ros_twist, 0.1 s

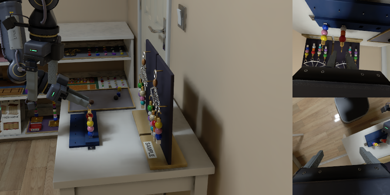R 377 -312 268, -11 2 -99, 30 95 -2, 110. L 472 -56 116, 87 0 -50, 0 100 0, 26. Base. Camera 486 -1196 594, 15 91 -38, 99 -16 0

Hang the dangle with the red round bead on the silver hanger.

right_twist: {linear: {x: 0.000, y: 0.000, z: 0.000}, angular: {x: 0.00, y: 0.00, z: 0.00}}
right_gripper: {position: 0.110}
left_twist: {linear: {x: 0.016, y: 0.000, z: -0.076}, angular: {x: 0.00, y: 0.00, z: 0.00}}
left_gripper: {position: 0.026}
cmd_vel: {linear: {x: 0.000, y: 0.000}, angular: {z: 0.00}}
